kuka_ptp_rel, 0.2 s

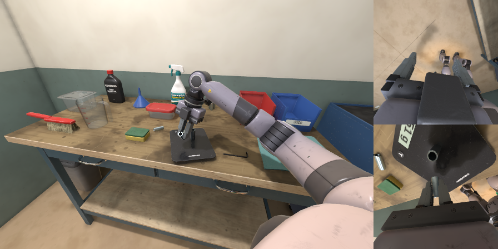R joints 71 42 -46 78 -102 104 96, 542 -289 981, 12 25 -96, -90 -37 -21, 18. L joints 117 53 -102 80 -76 102 -153, 484 369 1061, 0 0 -100, 0 -100 0, 94. Torso joints 341. Camera 135 -48 1290, 74 -46 -49, -53 -85 0

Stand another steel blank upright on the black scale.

R: PTP_REL {A1 -5.13, A2 5.16, A3 6.89, A4 -3.98, A5 11.62, A6 0.41, A7 2.44}
R: GRIP(0.0)
